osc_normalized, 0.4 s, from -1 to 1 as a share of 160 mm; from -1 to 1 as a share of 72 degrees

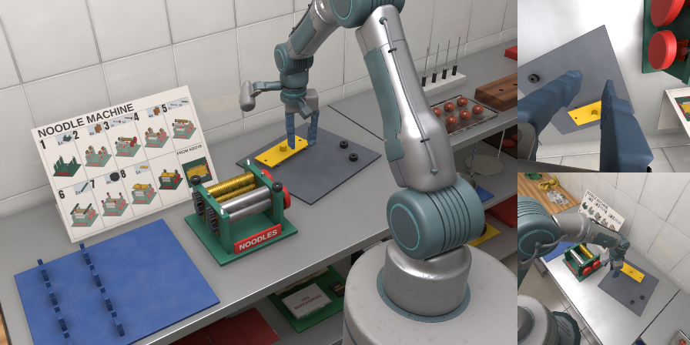R 558 -192 143, 3 -1 -100, 62 79 1, 35. Base. Camera -325 705 928, 62 -54 -57, -68 -73 -5

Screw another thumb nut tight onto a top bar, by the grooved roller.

[-0.160, -0.614, -0.220, 0.007, 0.015, 0.423, 0.23, 0.000, 0.000, 0.000]
